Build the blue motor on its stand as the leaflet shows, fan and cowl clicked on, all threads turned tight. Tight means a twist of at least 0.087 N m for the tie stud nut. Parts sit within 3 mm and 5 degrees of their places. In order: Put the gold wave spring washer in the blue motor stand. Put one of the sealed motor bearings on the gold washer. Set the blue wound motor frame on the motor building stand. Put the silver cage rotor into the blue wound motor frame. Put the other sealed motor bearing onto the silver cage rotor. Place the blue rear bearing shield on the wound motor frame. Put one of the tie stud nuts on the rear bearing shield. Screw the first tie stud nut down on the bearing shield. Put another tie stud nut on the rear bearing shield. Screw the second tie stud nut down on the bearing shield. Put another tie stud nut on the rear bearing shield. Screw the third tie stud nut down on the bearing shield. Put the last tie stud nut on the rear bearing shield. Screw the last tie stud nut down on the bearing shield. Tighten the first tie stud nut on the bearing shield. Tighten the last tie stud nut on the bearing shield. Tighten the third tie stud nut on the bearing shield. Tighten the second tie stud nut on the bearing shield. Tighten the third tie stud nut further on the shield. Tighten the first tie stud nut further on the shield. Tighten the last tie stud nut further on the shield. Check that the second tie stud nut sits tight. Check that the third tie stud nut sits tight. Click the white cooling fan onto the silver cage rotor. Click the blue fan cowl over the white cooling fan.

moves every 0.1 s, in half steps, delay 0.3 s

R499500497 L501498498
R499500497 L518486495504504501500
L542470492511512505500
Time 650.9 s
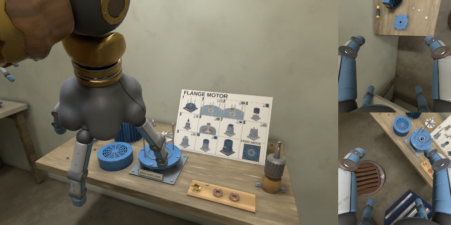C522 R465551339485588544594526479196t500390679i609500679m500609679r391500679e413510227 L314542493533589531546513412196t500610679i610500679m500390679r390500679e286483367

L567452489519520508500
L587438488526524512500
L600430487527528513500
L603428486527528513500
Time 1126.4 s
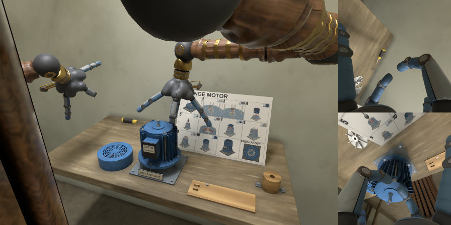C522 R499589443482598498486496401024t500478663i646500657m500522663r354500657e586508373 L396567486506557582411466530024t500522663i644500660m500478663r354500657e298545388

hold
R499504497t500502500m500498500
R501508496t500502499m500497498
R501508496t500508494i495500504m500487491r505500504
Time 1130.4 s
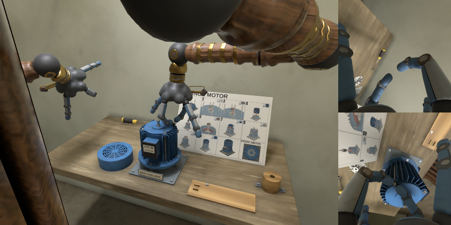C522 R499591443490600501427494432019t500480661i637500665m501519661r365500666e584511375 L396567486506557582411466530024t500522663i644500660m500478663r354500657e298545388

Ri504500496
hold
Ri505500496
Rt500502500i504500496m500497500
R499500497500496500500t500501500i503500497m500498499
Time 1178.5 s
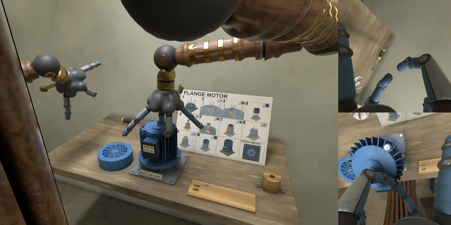C522 R490591422495600506522507403006t500488663i645500659m500513663r354500657e586502374 L396567486506557582411466530024t500522663i644500660m500478663r354500657e298545388

Rt500505497i499500501m500493495r504500504
Ri499500501m500494496r505500504
Rt500505497m500493496r505500504
R501502498500502500500t500505496i499500500m500492494r504500503
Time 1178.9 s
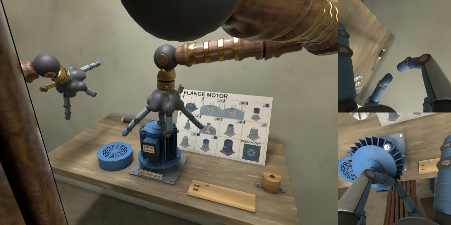C522 R490591422495600506522507403004t500488663i643500660m500512663r355500658e586502374 L396567486506557582411466530024t500522663i644500660m500478663r354500657e298545388

Rt500506496i498500501m500491494r503500502
R502502497500502500500i498500501m500490493r503500502
Rt500507495i495500503m500489492r503500502
R502502497500502500500
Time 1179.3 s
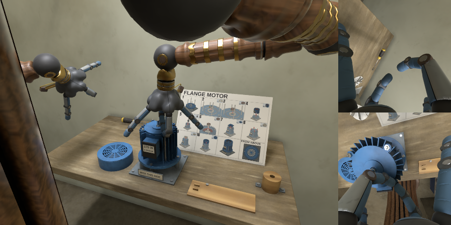C522 R490591422495600506521507403003t500489663i641500662m500512663r360500663e586502374 L396567486506557582411466530024t500522663i644500660m500478663r354500657e298545388

Rt500508494i496500503m500488491r502500502
R502504497500502500500m500487491r502500502
Rt500509493i498500502m500486490r502500502
R502504497500502500500
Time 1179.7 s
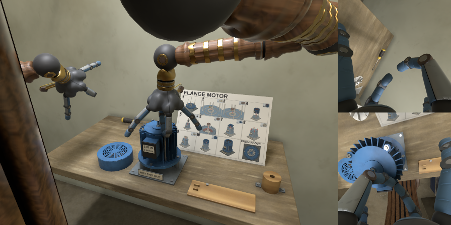C522 R490591422495600506520507402003t500489663i636500665m500512663r364500665e586502374 L396567486506557582411466530024t500522663i644500660m500478663r354500657e298545388

Rt500510492i498500502m500485488r502500501
R502504497500502500500
Rt500511492i498500501m500483487r502500501
R502504497499502502500
R502504497499504502500t500512491i498500501m499482486r502500501
Rt500512490m499481485
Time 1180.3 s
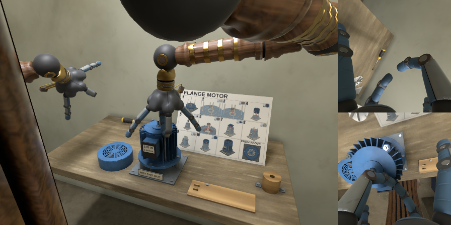C522 R490591422495600506519507402003t500489663i634500667m500512663r367500667e586502374 L396567486506557582411466530024t500522663i644500660m500478663r354500657e298545388

Rt500513490i498500501m499480484r502500501
R502506497500502500500
Rt500514489i498500501m499479483r501500501
R502506497500502500500i499500501m499478482r502500501
hold
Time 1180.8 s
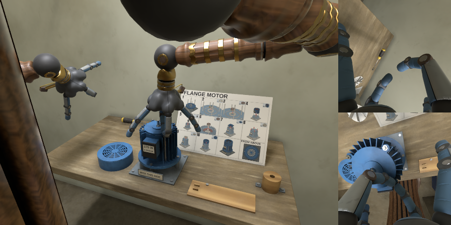C522 R490591422494600506517507402003t500489663i631500669m500512663r369500669e586503374 L396567486506557582411466530024t500522663i644500660m500478663r354500657e298545388

R502506497500502500500t500515487i498500502m499477480r502500502
R502506497500504500500
Rt500516487i497500501m499475479r502500501
hold
R502506497499502502500t500517485i498500501m499474477r502500501
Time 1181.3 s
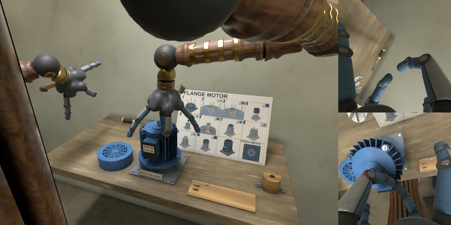C522 R490591422494600506516507402003t500489663i629500670m500512663r371500670e587503374 L396567486506557582411466530024t500522663i644500660m500478663r354500657e298545388

hold
R502506497500504500500t500518485i499500501m499473476r502500501
Rt500518484i498500501m499472475r502500501
hold
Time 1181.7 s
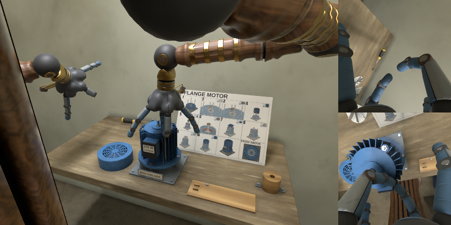C522 R490591422494600506515507401003t500489663i626500671m501512663r374500671e587503374 L396567486506557582411466530024t500522663i644500660m500478663r354500657e298545388

R502506497500502500500t500519483i498500501m499471473r501500501
hold
R502506497501504503500t500520482i498500501m498470471r502500501
hold
R502506497500502500500t500521481i498500501m498469470r503500501
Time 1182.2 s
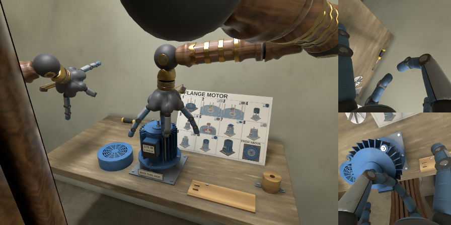C522 R490591422494600506513507401003t500489663i624500673m501512663r376500673e587503374 L396567486506557582411466530024t500522663i644500660m500478663r354500657e298545388

hold
Rt500521480i498500501m498468468r502500501
hold
R502506497500502500500t500522479i497500502m498467466r502500501
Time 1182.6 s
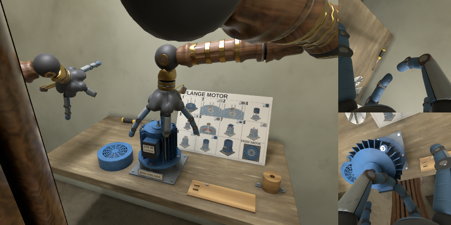C522 R490591422494600506512507401003t500489663i622500674m501512663r379500674e587504373 L396567486506557582411466530024t500522663i644500660m500478663r354500657e298545388

R502506497501514503500
R502506497498526506500t500523478i497500501m498466465r502500501
R502506497498530506500e506518487
R502506497499530504500t500524477i498500501m497465463r502500501
R502508497501518503500
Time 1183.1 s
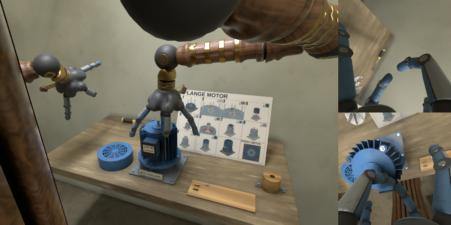C522 R490591422493600507508507401004t500489663i620500675m501512663r381500675e587505373 L396567486506557582411466530024t500522663i644500660m500478663r354500657e298545388

R502508497499508502500
Ri499500501m495464462r502500501
hold
R501500498500500500500
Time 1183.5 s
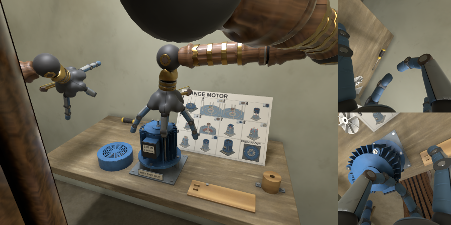C522 R490591422491599508490507401004t500489664i617500676m503513664r382500676e588507370 L396567486506557582411466530024t500522663i644500660m500478663r354500657e298545388

hold
hold
hold
R501498498500500500500
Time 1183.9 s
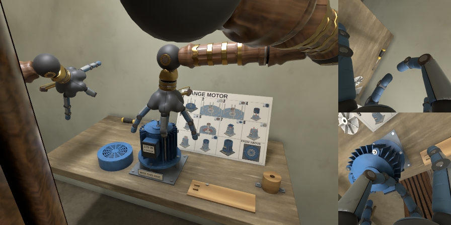C522 R490591422491599507489506401004t500489664i616500677m503512664r384500677e588507371 L396567486506557582411466530024t500522663i644500660m500478663r354500657e298545388

hold
Rt501524476i499500500m494464461
hold
Rt501523477m496465462
Rt501512490m497481485
Rt500499500i501500500m500499500
Rm500501500
Rt500498500m500502500
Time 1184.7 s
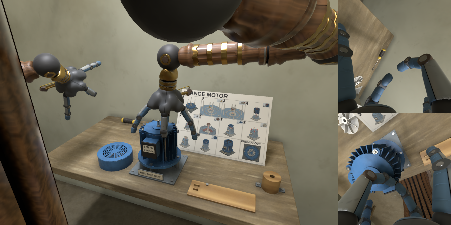C522 R490591422491599507490506401004t500489664i615500677m503512664r384500677e588507371 L396567486506557582411466530024t500522663i644500660m500478663r354500657e298545388

Rt500497500m500503500
R501500496t500496500m500504500
R501500496t500492499i513500493m499508499r486500493
Rt500492499i520500488m498507499r480500489
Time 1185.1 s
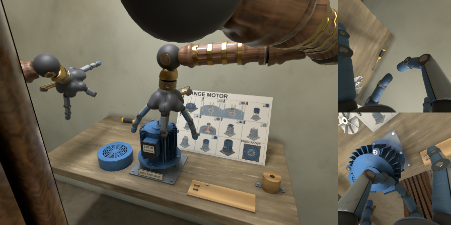C522 R490591422491599507490506401006t500488664i616500677m503514664r384500677e588507371 L396567486506557582411466530024t500522663i644500660m500478663r354500657e298545388

Ri521500487m498505499r477500486
Ri516500489m498502500r485500489
Ri511500491r490500492
hold
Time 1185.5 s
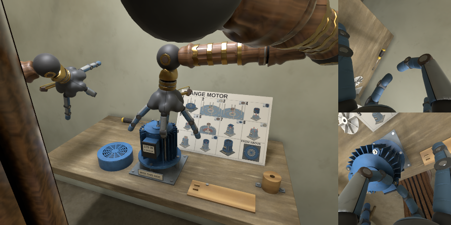C522 R489591422491599507490506401022t500479663i630500669m502521663r369500669e588507371 L396567486506557582411466530024t500522663i644500660m500478663r354500657e298545388

Ri504500497
Rr496500496
hold
hold
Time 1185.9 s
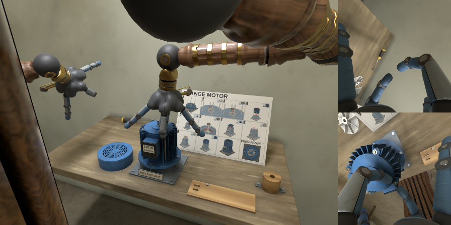C522 R489591422491599507490506401024t500478663i641500662m500522663r357500660e588507371 L396567486506557582411466530024t500522663i644500660m500478663r354500657e298545388

R502488497r496500496
R502474497502502501500r497500497
R501460498500500500500
R495454504498496499500
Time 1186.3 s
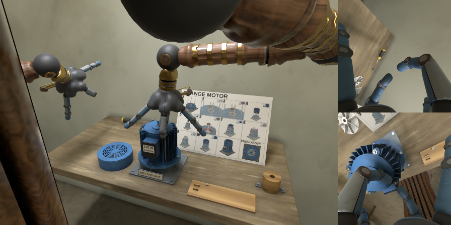C522 R490591422491599507490506401024t500478663i646500658m500522663r358500661e588507371 L396567486506557582411466530024t500522663i644500660m500478663r354500657e298545388

R475462524496484492500r497500497
R454474548492472487500
R440488561488466485500r497500497
R441496567490466486500r497500497
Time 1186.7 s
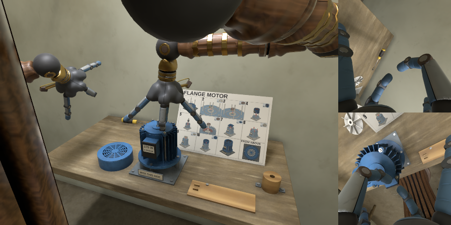C522 R489582423491599506492505401024t500478663i646500658m500522663r359500662e588503372 L396567486506557582411465530024t500522663i644500660m500478663r354500657e298545388

R454506570491470489500r497500497e412484579
R474514572491476492500r497500497e428492558
R498522568496486495500r497500497e454502534
R516528559r496500496
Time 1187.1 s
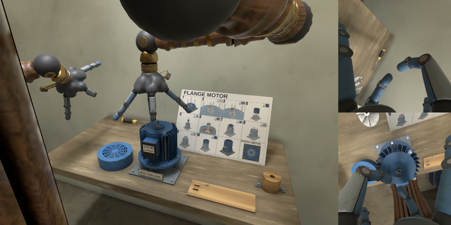C522 R477580437502600497517497401024t500478663i646500658m500522663r361500664e571497392 L396567486505557582411466530024t500522663i644500660m500478663r354500657e298545388

R518532534
R509530511r494500495
R501518498
hold
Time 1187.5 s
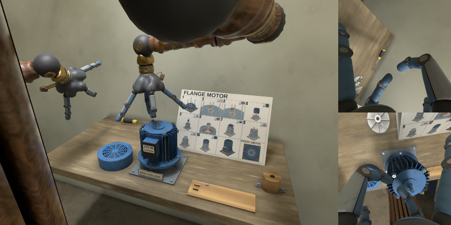C522 R477586451505600493525492404024t500478663i646500658m500522663r363500666e560497400 L396567486506557582411466530024t500522663i644500660m500478663r354500657e298545388

Rr495500496
Rr495500496
R504500498t500503500m500497500r494500494
R504504498t500503498i499500501m500496497r496500496
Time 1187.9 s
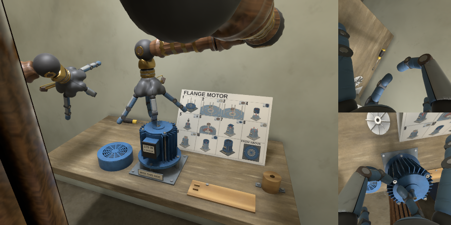C522 R477589452505600494525493403024t500478663i646500658m500522663r361500664e559500400 L396567486506557582411466530024t500522663i644500660m500478663r354500657e298545388

R503506495502498501500t500509494i495500504m500487491r500500499
R503508495t500501499i501500500m500498499r496500496
R503508495t500505497i497500503m500492496r497500498
R502504497499500502500t500498504i503500498m500505505r493500494
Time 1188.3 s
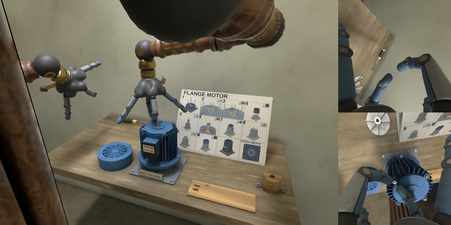C522 R477590452505600494525493403018t500481662i645500658m500519661r359500662e560500400 L396567486506557582411466530024t500522663i644500660m500478663r354500657e298545388

Rt500501500i499500501m500498500r496500496
R501498498500500500500t500497503i502500498m500505504r497500497
hold
Rt500501502m500500503
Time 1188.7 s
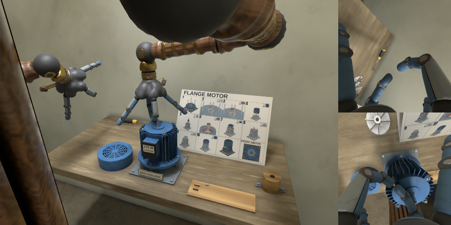C522 R478591452504600494526493404010t500484661i645500659m500514660r356500660e560501399 L396567486506557582411466530024t500522663i644500660m500478663r354500657e298545388

Rt500504500m500497501
Rt500505500m500495500
Rt500505500m500495500
Rt500505500m500495500
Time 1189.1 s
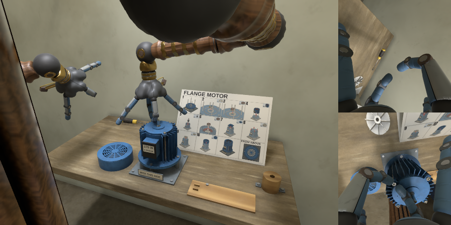C522 R478591452504600494526493404013t500484663i643500660m500516663r355500658e560501399 L396567486506557582411466530024t500522663i644500660m500478663r354500657e298545388

Rt500499500m500498500
Rt500502498i502500498m500496497r501500501
Rt500503497i499500501m500494495r506500505
Ri497500502m500495495r508500506
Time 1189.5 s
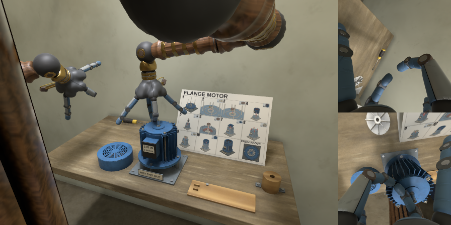C522 R478591452504600494526493404004t500488664i643500660m500512664r355500658e560501400 L396567486506557582411466530024t500522663i644500660m500478663r354500657e298545388

R499500497501506498500t500504498i497500503m500495497r508500506
R499500497501512498500i497500502r507500505
R501500496501516498500i494500504r505500504
R501500496502516497500t500504497i494500504m499494496r506500504
R501500496501516496500i492500506r507500505
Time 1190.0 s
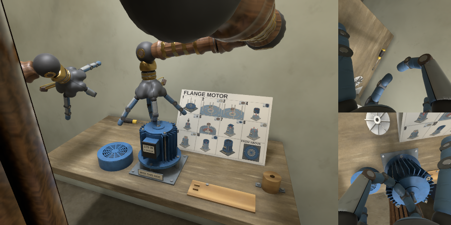C522 R478591452505600494524493403004t500488663i640500663m500511663r362500664e560501400 L396567486506557582411466530024t500522663i644500660m500478663r354500657e298545388

R499500497499514497500i492500505r508500505e491496506
R499500497501514498500t500505496i492500505m500493495r507500504
R501500498502516497500m499492494r506500503
R501500498499516497500t500506496i493500504m499491494r506500503
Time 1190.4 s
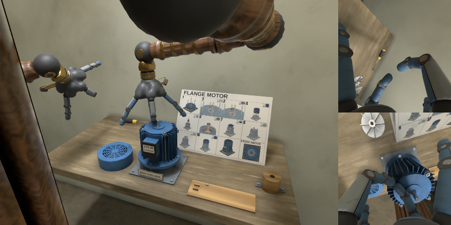C522 R478591452507600494512494401003t500488663i634500667m500511663r369500669e559501400 L396567486506557582411466530024t500522663i644500660m500478663r354500657e298545388

R501500498499514497500i493500504m499491493r506500503
R501500498502514497500i493500503r506500503
R501500498502514497500
R501500498501510498500i496500502r503500502
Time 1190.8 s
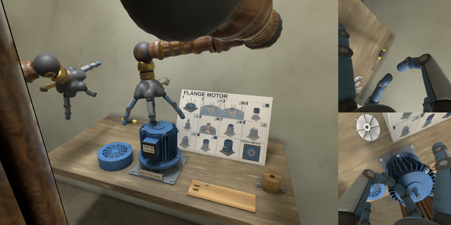C522 R478591452508599494501494400003t500488663i625500672m500511663r377500673e558501401 L396567486506557582411466530024t500522663i644500660m500478663r354500657e298545388

hold
hold
R501500498500502500500t500507495m499489492
R501500498500506500500t500510492i501500499m499485488r499500499
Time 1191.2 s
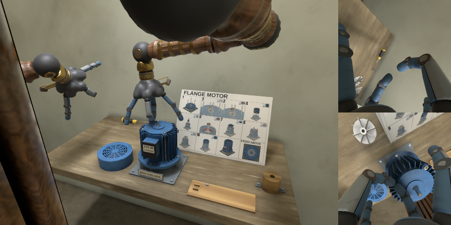C522 R478591452509599494491494401003t500489663i618500676m500511663r382500676e557501401 L396567486506557582411466530024t500522663i644500660m500478663r354500657e298545388

R501502498501508498500m499484488
R501502498499508497500t500511491m499483487
R501500498499508497500m499483486
R501502498500508500500i499500500m499482486r501500501
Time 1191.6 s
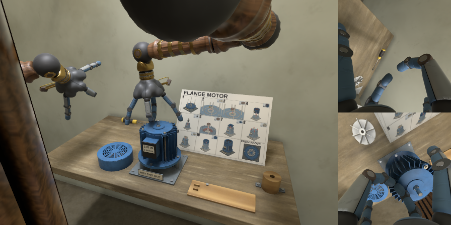C522 R478591452509599493489494401003t500489663i616500677m500511663r383500677e557501401 L396567486506557582411466530024t500522663i644500660m500478663r354500657e298545388

R501502498500508500500
R501502498501508498500
R501502498501508498500
R501502498501508498500
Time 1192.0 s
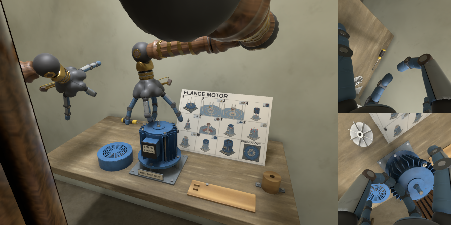C522 R478591452510599492483494402003t500489663i617500676m500511663r382500676e557502402 L396567486506557582411466530024t500522663i644500660m500478663r354500657e298545388

R501502498501508498500i499500501r501500500e495496504
R501502498499508497500
R501502498499508497500
R501502498500508500500
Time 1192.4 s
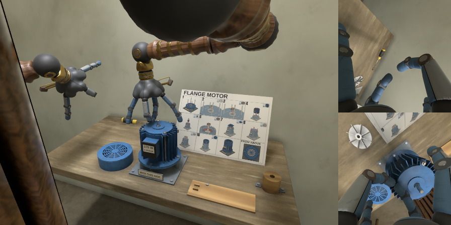C522 R478591452510599492476495403003t500489663i616500676m500511663r383500677e556502402 L396567486506557582411466530024t500522663i644500660m500478663r354500657e298545388

R501502498500508500500
R501502498501508498500
R501502498501508498500
R501502498500508500500
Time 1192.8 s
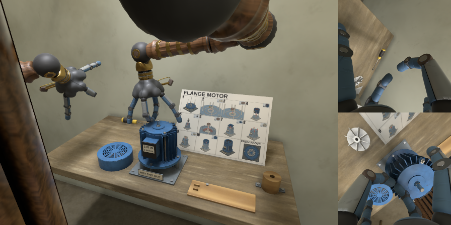C522 R478591452511599491471495405003t500489663i615500677m500511663r385500677e556501402 L396567486506557582411466530024t500522663i644500660m500478663r354500657e298545388

hold
R501502498500502500500
hold
hold
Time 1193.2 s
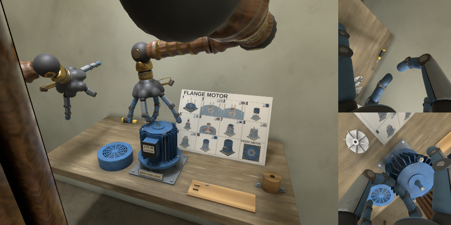C522 R478591452511599491465495407003t500489663i615500677m500511663r384500677e556502402 L396567486506557582411466530024t500522663i644500660m500478663r354500657e298545388

hold
hold
R501502498501502498500t500513489m499479483
R501502498501506498500t500516486m499476479
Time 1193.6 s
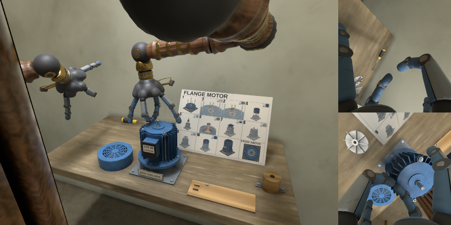C522 R478591452511599490464495407003t500489663i615500677m500511663r384500677e555502402 L396567486506557582411466530024t500522663i644500660m500478663r354500657e298545388

R501502498498508499500
R501502498498508499500
R501502498501506498500
R501502498501506498500
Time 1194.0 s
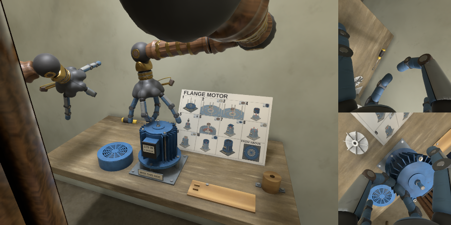C522 R478591452512599491462496408003t500489663i615500677m500511663r384500677e555502403 L396567486506557582411466530024t500522663i644500660m500478663r354500657e298545388

R501502498500508500500
R501502498500508500500
R501502498500506500500
R501502498501506498500
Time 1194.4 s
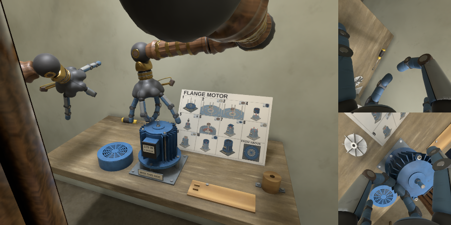C522 R478591452512599490457496410003t500489663i615500677m500512663r384500677e555502403 L396567486506557582411466530024t500522663i644500660m500478663r354500657e298545388

R501502498499508497500
R501502498498508499500
R501502498500506500500
R501502498501506498500
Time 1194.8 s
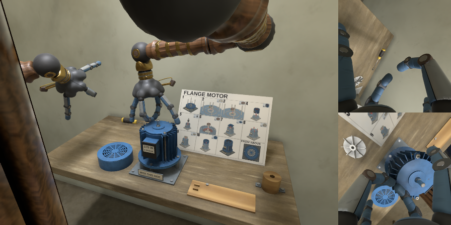C522 R478591452512599489452496412003t500489663i615500677m500512663r384500677e555503403 L396567486506557582411466530024t500522663i644500660m500478663r354500657e298545388

R501502498501508498500
R501502498500508500500
R501502498500506500500
R501502498501506498500
